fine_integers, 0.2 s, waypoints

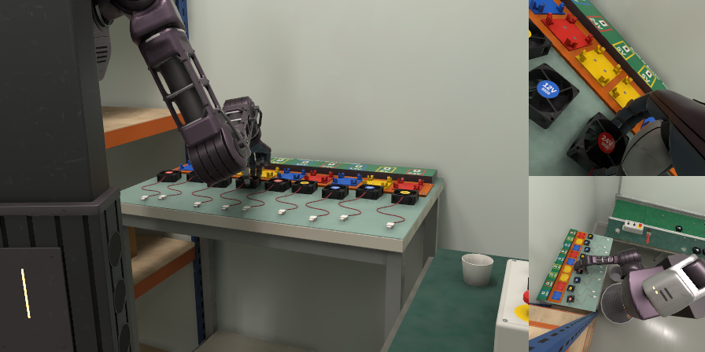R 376 -314 24, 0 0 -100, 97 -25 0, 45, tips 13 10 104, 20 68 105, 6 68 105, -8 34 53, -18 33 48. Base. Camera -962 -442 379, 97 7 -25, 6 -100 -3
37565,-31402,2416,24794,19272,25,4499,1284,1013,10442,1972,6779,10544,562,6764,10527,-838,3354,5293,-1782,3286,4811,0,0,0

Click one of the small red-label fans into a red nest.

37227,-32429,4674,24799,19271,40,3020,1375,3006,10103,1886,5694,10358,547,5574,10230,-841,3357,5170,-1673,3286,4631,4,7,0
